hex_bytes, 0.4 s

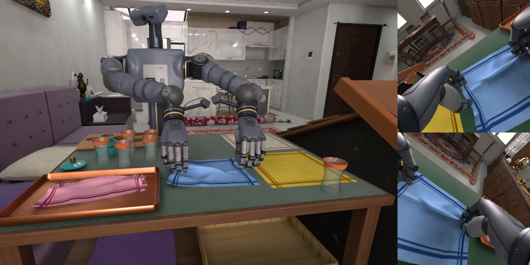R -45 261 594, 5 100 -1, 12 -2 -99, 0, tips 16 46 122, 21 58 125, 4 55 124, -12 52 121, -27 54 109. L 128 256 622, -12 99 -2, -11 1 99, 40, tips 15 -19 124, 21 -74 125, 4 -75 125, -13 -75 122, -27 -77 109. Base. Camera 286, 0 26 97, 100 0 0

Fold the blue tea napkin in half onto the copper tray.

80480379C800800800FFF80080080080080080080080080080080080080080080080080080080080080094F800800800800800800800800800800800800800800800800800800
